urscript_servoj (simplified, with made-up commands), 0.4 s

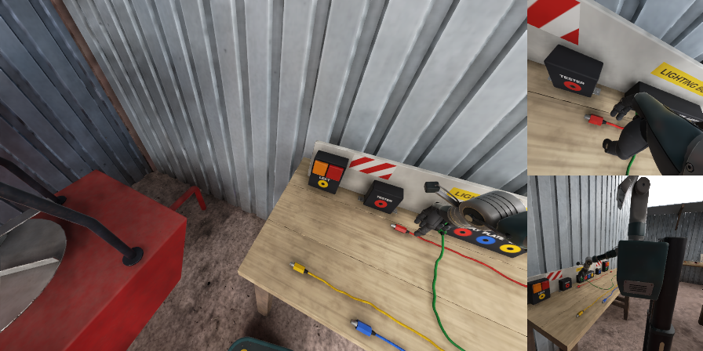R joints 86 74 -105 93 -112 50 -118, 543 -407 70, -10 21 -97, 85 -49 -19, 44, tips 15 17 124, 24 76 126, 6 76 125, -10 40 66, -22 39 59. Torso joints 718. Base. Camera 132 12 621, 68 16 -71, 22 -97 0
servoj([1.5023, 1.2914, -1.8392, 1.6168, -1.9535, 0.8758, -2.0593])
rq_move(138)
set_thumb([0.015, 0.017, 0.124])
set_index([0.024, 0.076, 0.126])
set_middle([0.006, 0.076, 0.125])
set_ring([-0.010, 0.040, 0.066])
set_little([-0.022, 0.039, 0.059])
set_torso([0.718])
set_base([0.000, 0.000, 0.0000])

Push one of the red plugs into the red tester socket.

servoj([1.4656, 1.2430, -1.8451, 1.5685, -1.9615, 0.8364, -2.0476])
rq_move(161)
set_thumb([0.015, 0.023, 0.123])
set_index([0.024, 0.073, 0.125])
set_middle([0.006, 0.073, 0.124])
set_ring([-0.010, 0.040, 0.065])
set_little([-0.021, 0.039, 0.059])
set_base([0.000, 0.000, 0.0005])
